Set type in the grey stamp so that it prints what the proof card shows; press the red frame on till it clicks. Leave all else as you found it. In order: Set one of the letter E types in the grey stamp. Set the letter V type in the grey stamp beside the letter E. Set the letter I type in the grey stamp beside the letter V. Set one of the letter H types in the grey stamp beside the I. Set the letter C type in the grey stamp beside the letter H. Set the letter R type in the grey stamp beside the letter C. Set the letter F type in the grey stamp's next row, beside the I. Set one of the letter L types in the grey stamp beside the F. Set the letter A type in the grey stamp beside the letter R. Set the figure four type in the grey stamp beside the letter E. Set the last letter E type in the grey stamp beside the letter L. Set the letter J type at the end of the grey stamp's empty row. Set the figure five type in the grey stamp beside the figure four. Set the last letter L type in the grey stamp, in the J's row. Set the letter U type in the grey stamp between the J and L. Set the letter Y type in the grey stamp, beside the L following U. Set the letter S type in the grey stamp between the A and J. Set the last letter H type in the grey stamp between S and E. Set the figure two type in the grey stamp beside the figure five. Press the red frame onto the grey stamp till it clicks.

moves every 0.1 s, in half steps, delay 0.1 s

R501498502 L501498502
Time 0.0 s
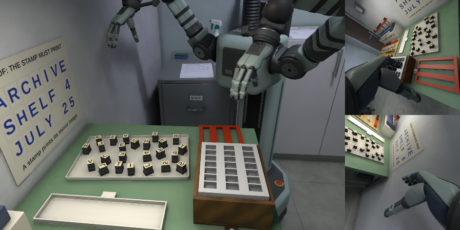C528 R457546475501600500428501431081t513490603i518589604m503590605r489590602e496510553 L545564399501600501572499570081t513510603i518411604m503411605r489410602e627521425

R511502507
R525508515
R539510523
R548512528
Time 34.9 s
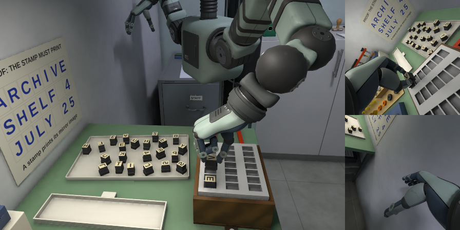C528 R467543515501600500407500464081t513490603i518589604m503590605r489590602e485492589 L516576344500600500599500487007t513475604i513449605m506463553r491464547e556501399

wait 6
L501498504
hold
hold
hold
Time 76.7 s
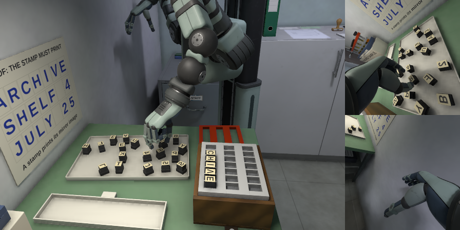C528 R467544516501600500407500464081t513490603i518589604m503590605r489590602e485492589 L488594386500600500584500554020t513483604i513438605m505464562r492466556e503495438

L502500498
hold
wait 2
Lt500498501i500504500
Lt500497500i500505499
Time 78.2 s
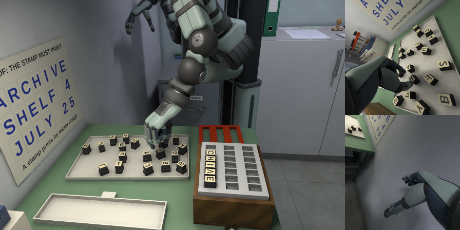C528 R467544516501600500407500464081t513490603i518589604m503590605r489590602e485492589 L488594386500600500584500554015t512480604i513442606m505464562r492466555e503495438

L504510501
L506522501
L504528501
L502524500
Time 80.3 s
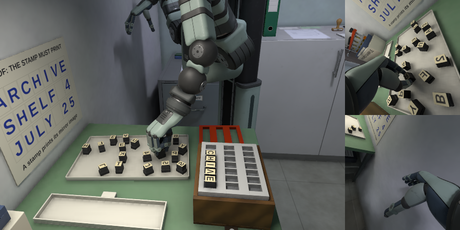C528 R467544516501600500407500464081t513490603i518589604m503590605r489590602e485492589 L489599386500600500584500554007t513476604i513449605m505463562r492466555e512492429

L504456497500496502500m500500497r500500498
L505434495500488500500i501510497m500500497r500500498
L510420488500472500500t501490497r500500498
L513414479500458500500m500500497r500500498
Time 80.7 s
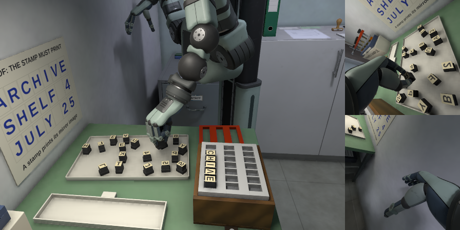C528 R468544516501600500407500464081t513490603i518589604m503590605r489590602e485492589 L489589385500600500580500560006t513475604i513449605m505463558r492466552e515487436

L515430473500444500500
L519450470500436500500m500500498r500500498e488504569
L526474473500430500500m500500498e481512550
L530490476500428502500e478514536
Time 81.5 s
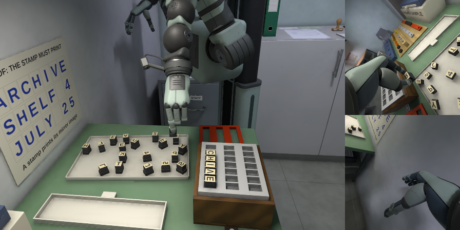C528 R467544516501600500407501464081t513490603i518589604m503590605r489590602e485492589 L499575374500600501498499600007t513475604i513449605m505462553r492465547e512487458

L533500482500428500500r500499499e486508476
L534500484500430500500
L536500483500430500500
L536500483502430500500
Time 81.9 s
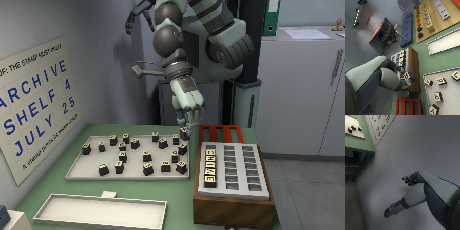C528 R467544516501600500407500464081t513490603i518589604m503590605r489590602e485492589 L506575371500600500453500588007t513475604i513449605m505462553r492464547e509489454

L536500483502430500500
L536500485500430500500
L536500487500432500500
L532500488500438500500
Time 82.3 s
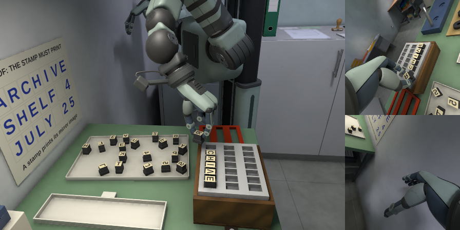C528 R467544516501600500407500464081t513490603i518589604m503590605r489590602e485492589 L514575367500600500412500547007t513475604i513449605m505462553r492464546e505492445

L526502489500450500500
L521504492500464500500
L512512498500480500500
L506520501500492500500
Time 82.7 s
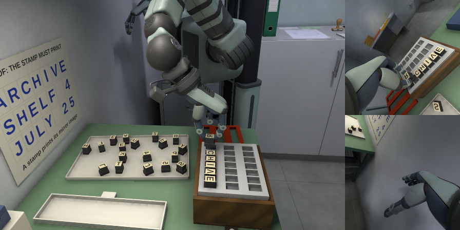C528 R467544516501600500407500464081t513490603i518589604m503590605r489590602e485492589 L519576365500600500401500515007t513475604i513449605m505462553r492464546e506494435

L502520502500498500500
L500514502
L500508500
hold
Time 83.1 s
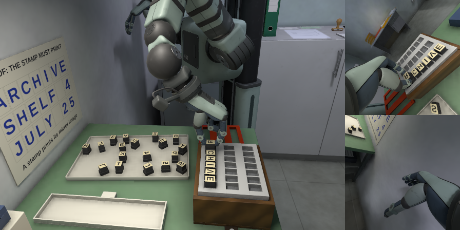C528 R467544516501600500407500464081t513490603i518589604m503590605r489590602e485492589 L519580365500600500401500513007t513475604i513449605m505462553r492464546e505495433

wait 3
L502498502
hold
hold
L503500504
L503502506500500498500
hold
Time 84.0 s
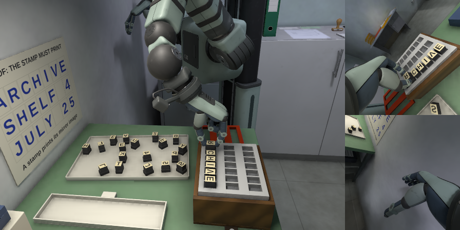C528 R467544516501600500407500464081t513490603i518589604m503590605r489590602e485492589 L519580365500600500401500513007t513475604i513449605m505462553r492464546e505495432

hold
L502502502
L502506502
L502508502
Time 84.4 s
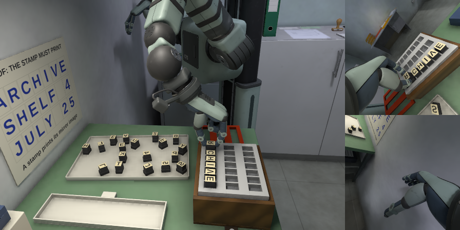C528 R467544516501600500407500464081t513490603i518589604m503590605r489590602e485492589 L519581366501600500401501513007t513475604i513449605m505462553r492464546e505495433

L502506502
L502504502
hold
hold
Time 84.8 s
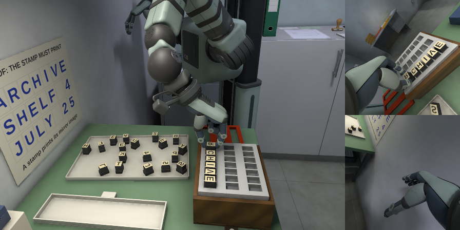C528 R467544516501600500407500464081t513490603i518589604m503590605r489590602e485492589 L519582366501600500401501513007t513475604i513449605m505462553r492464546e505496432

L502506500t502483494i503518493r500500501
L502510500t503475490i505525488
L502514502t503474489i505526487
L502518502
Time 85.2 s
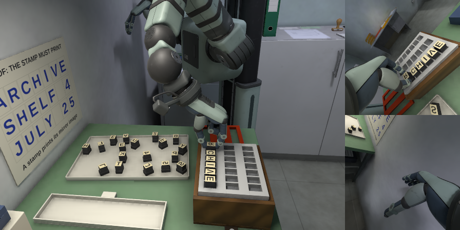C528 R467544516501600500407500464081t513490603i518589604m503590605r489590602e485492589 L519582366501600500401501513006t513474604i513449605m505462553r492464547e505496432

L502520500i505526487
L502522498
L502522498
hold
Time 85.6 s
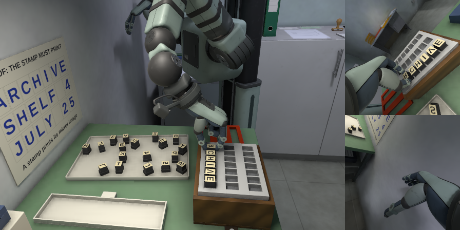C528 R467544516501600500407500464081t513490603i518589604m503590605r489590602e485492589 L519584366501600499401501513005t512474604i513449605m505462553r492464547e504496431

L502516500
hold
hold
L502510500t501487496i502514495
L502504502500500500500t499500500i500501500
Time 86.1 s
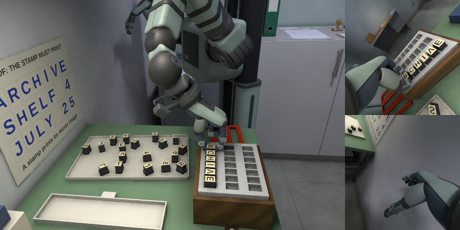C528 R467544516501600499407500464081t513490603i518589604m503590605r489590602e485492589 L519584366501600499401501513006t512474604i513449605m505462553r492464547e504496431

L502502502t500501500i500499500
L502502502
L502500502t501500500i500499500
L502498502t500501500
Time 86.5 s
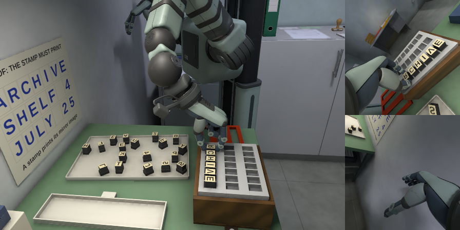C528 R467544516501600500407501464081t513490603i518589604m503590605r489590602e485492589 L519584366501600499401501513009t512476604i513447605m505462553r492464547e504496431

L502490502t500504500i500495500
L500478502t500509500i500490500m500499503r500501504
L496466509500494500500t500507501i499492500m500501506r500502505
L487462519500488502500t500503501m500500505r500502506
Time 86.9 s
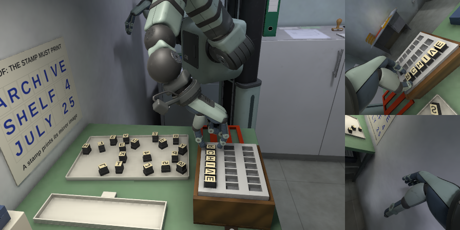C528 R467543516501600500407501464081t513490603i518589604m503590605r489590602e485492589 L519582366501600499401501513016t512480604i513442605m505462554r492464548e505495432

L472474534500476502500i500499500m500500505r500501504
L454492551500464500500m500501504r500500503
L437506566500454500500
L427518578502446502500
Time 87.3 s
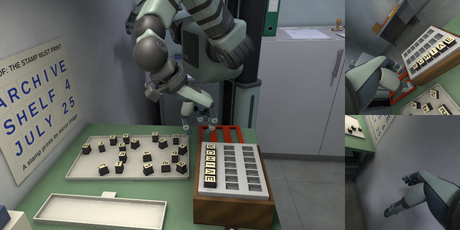C528 R467543516501600500407500464081t513490603i518589604m503590605r489590602e485492589 L511577375501600499400501492020t512483605i513438605m505463561r492466555e506494435

L426536583502442502500
L429550580502442502500
L441558566500452502500
L452556551500462502500
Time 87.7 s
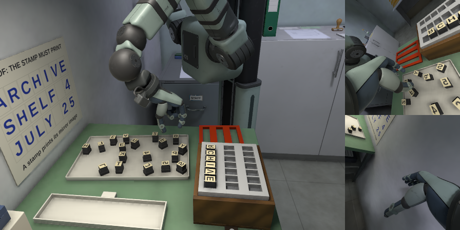C528 R467544516501600500407500464081t513490603i518589604m503590605r489590602e485492589 L497584390501600500410500456020t512483605i513438605m505464562r492466555e510494426

L470542534500476502500
L485526519500488502500
L497512509500494502500
hold
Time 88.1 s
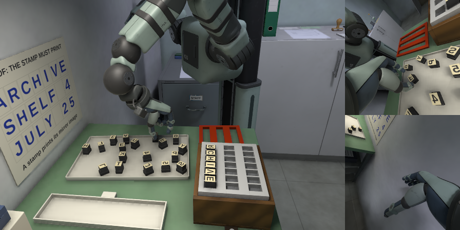C528 R467544516501600500407501464081t513490603i518589604m503590605r489590602e485492589 L489593397500600500420500439020t512483605i513438605m505464562r492466555e512499416

hold
hold
hold
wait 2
L501510504t501495500i500504500
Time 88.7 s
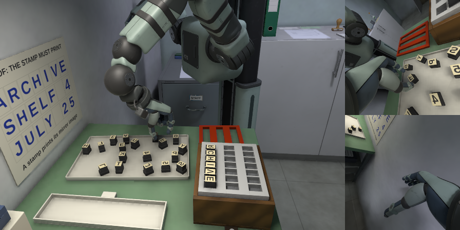C528 R467544516501600500407500464081t513490603i518589604m503590605r489590602e485492589 L489593398500600500421500439020t512483605i513438605m505464562r492466555e512499415

L501522506500498500500t501491500i500507500
L503528506t500492500i500510500
L502526502t500494500i500506500
L502514502t499495500i500506500
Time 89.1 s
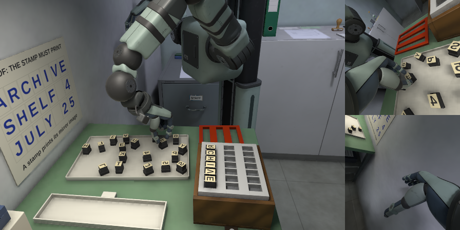C528 R467544516501600500407500464081t513490603i518589604m503590605r489590602e485492589 L490598398500600500421500438008t513476605i513446606m506464562r492466555e512501413

L502504502t500496499i500504499
L502500502500500500500t501492497i501508497m500500499r500500499
Lt501488496i502511496m500500497r500500497
hold
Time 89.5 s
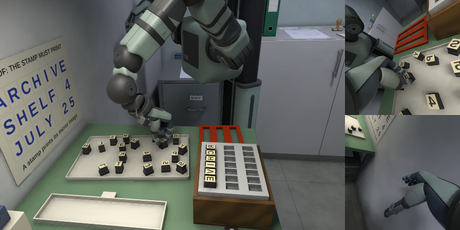C528 R467544516501600500407500464081t513490603i518589604m503590605r489590602e485492589 L490599398500600500421500438006t513474605i513448605m506464561r492466555e511502412

L500498500t501487496i502511497m500500497r500500498
L502488500m500500497r500500498
L502472500t501488496r500500498
L506448497500502500500
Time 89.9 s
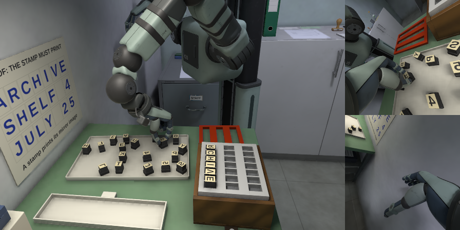C528 R467544516501600500407501464081t513490603i518589604m503590605r489590602e485492589 L490599398500600500421500438006t513473604i513447605m506463558r492466552e511502412

L512426490500506500500t501489497m500500497r500500498
L525414471500514500500
L538418452500522500500
L553438431500532498500m500499498r500499498
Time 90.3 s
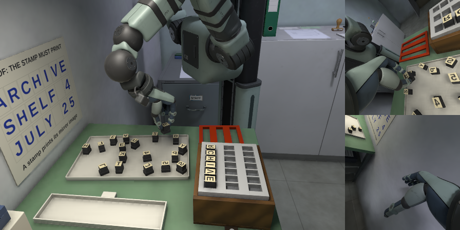C528 R468543516501600500407500464081t513490603i518589604m503590605r489590602e485492589 L493582393499600500417500444006t513474604i513447606m506463554r492466549e513495420

L564460415500540498500
L571480408500544500500
L572494404498546500500
L574500403498546500500t502489497r500499499
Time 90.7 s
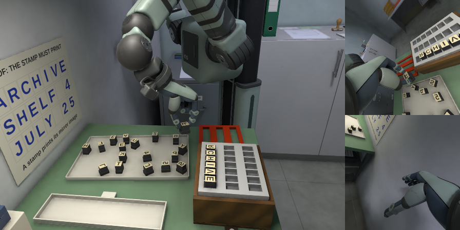C528 R467544516501600500407501464081t513490603i518589604m503590605r489590602e485492589 L507575375500600501405500470006t513474604i513447606m506462553r492465548e508494430

L572500406498544498500
L567502413500542498500
L559502422500538500500
L546504441498528500500
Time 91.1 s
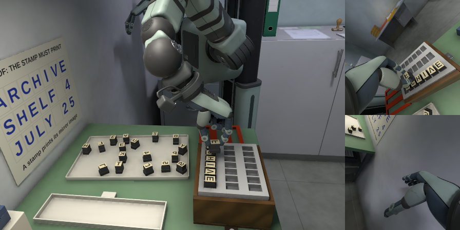C528 R467544516501600500407500464081t513490603i518589604m503590605r489590602e485492589 L521575356500600501400500501006t513474604i513447606m506462553r492464547e505498426

L534506461498518500500
L517514481498510500500
L505520495
L502520502
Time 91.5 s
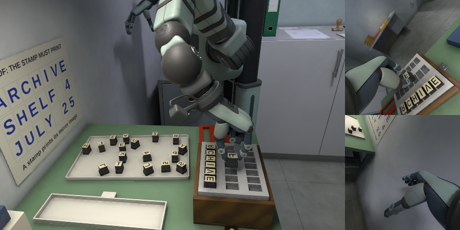C528 R468543516501600500407500464081t513490603i518589604m503590605r489590602e485492589 L527577348500600500401500513006t513474604i513447606m506462553r492464547e506500421

L500516502
hold
hold
L502498502
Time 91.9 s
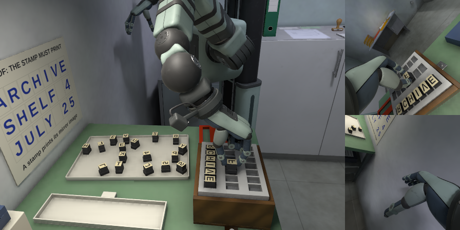C528 R467544516501600500407501464081t513490603i518589604m503590605r489590602e485492589 L527580348500600500401500513006t513474604i513447606m506462553r492464547e506501420

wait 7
L501498504
hold
hold
hold
L501500504502500498500
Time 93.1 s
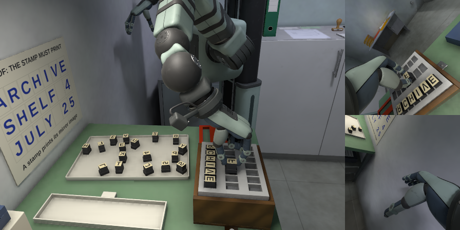C528 R467544516501600500407500464081t513490603i518589604m503590605r489590602e485492589 L527580348500600500401500513006t513474604i513447606m506462553r492464547e506500420

L501502506503500495500
L501500504501500496500
L500500502
L500502502
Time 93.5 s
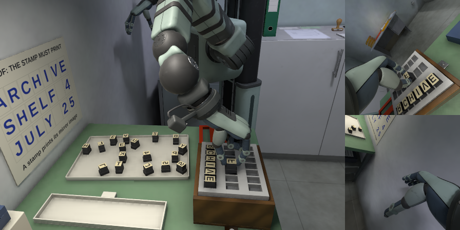C528 R467544516501600500407500464081t513490603i518589604m503590605r489590602e485492589 L527581349502600501401502513006t513474604i513447606m506462553r492464547e505501420

L502506502
L502506502
L500506502
L500504502
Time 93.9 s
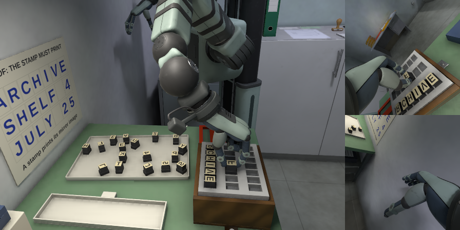C528 R467544516501600500407500464081t513490603i518589604m503590605r489590602e485492589 L527582349502600501401502513006t513474604i513447606m506462553r492464547e505502420

L500504502
hold
hold
L500506502t502483494i503518493r500500501
L500510502t503475490i504525488
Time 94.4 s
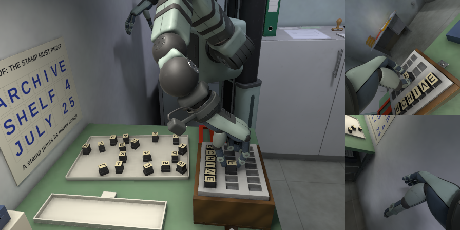C528 R467544516501600500407500464081t513490603i518589604m503590605r489590602e485492589 L527582349503600501401502513006t513473604i513447606m506462553r492464547e505502419

L500512502i504526488
L500516502502502500500t503474489i504527487
L500520502r500500499
L500522502
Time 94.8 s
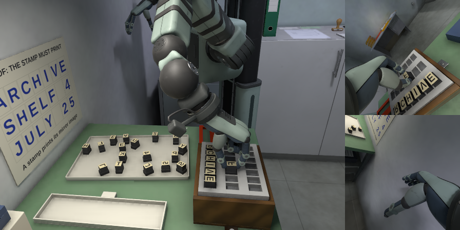C528 R467544516501600500407500464081t513490603i518589604m503590605r489590602e485492589 L527583349503600501401503514005t513473604i513448605m506462553r492464548e504502419

L500518502
L500516502i505526488
hold
hold
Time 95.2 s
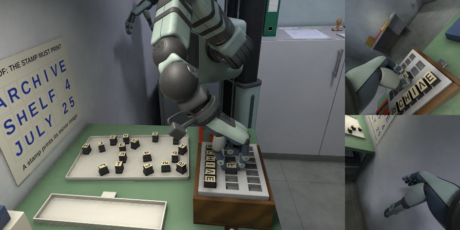C528 R467544516501600500407500464081t513490603i518589604m503590605r489590602e485492589 L527584349503600500401503514005t513473604i513448605m506462553r492464547e504503418

L500510502t501487496i502514495
L502504502500500500500t500501500i500501500
L502502502i500499500
hold
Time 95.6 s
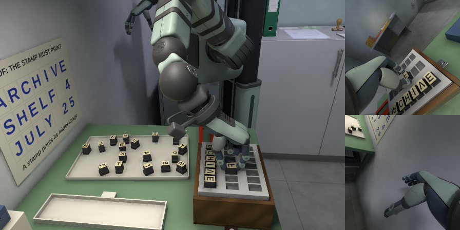C528 R467544516501600500407501464081t513490603i518589604m503590605r489590602e485492589 L527584349503600500401503514007t513474604i513447605m506462553r492464547e504503419

L503500504t500500499
L502498502t500501500i500499500
L500488502t500505500i500495500
L498478502500502500500t500510500i500491499m500501504r500501504
L491466506500510500500t500508500i500494500m500500505
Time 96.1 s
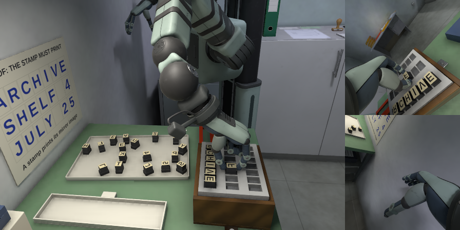C528 R467544516501600500407501464081t513490603i518589604m503590605r489590602e485492589 L527583349503600500401503514010t513476604i513444605m506462553r492464547e504502419

L481464509500520500500m500500506r500501504e488488537
L466474514500536500500t500501500m500500505r500501505
L451488519500550500500m500501504
L439496523500560502500r500500503
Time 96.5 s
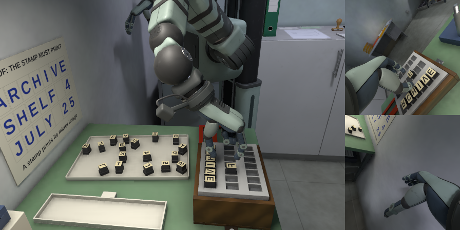C528 R468543516501600500407500464081t513490603i518589604m503590605r489590602e485492589 L523577350503600500404503529021t513484604i513438605m506463559r492466552e503500427

L434498526500566502500m500500502
L432498527498570500500r500500501
L431500525498570500500
L431500525500568502500
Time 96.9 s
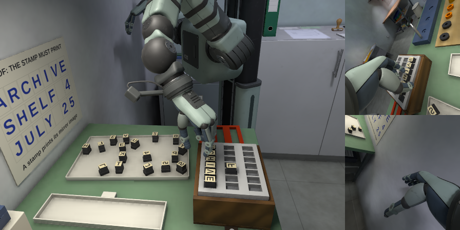C528 R467544516501600500407501464081t513490603i518589604m503590605r489590602e485492589 L508577355502600499428503570020t513484604i513438605m506464562r492466555e501496439

L431500525502568502500
L431498523500570500500
L431498523500570500500
L431498525500568502500
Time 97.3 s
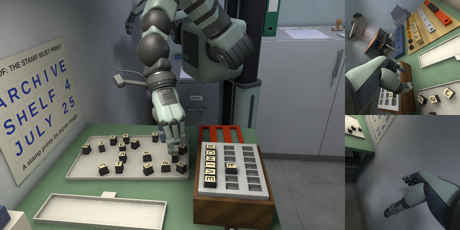C528 R467544516501600500407500464081t513490603i518589604m503590605r489590602e485492589 L495577360501600499466502594021t513484604i513438605m506463562r492466555e502494447

L433498524502568502500e510492500
L433500524502568500500
L433502522500570500500
L431510523500570500500
